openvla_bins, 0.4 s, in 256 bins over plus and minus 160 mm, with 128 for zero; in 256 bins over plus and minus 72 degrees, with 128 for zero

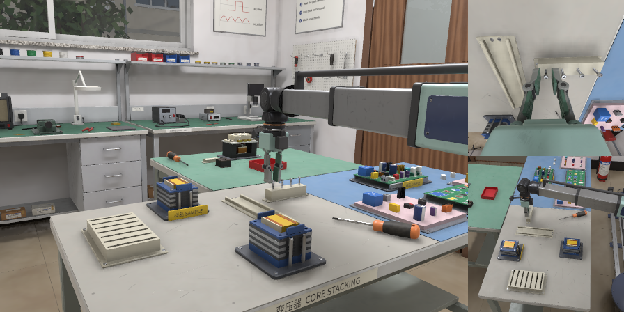R 114 62 1131, -2 98 19, 85 -8 52, 20. Base. Camera 343, 2 -98 -19

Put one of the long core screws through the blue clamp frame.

128 128 128 128 128 128 1 128 128 128
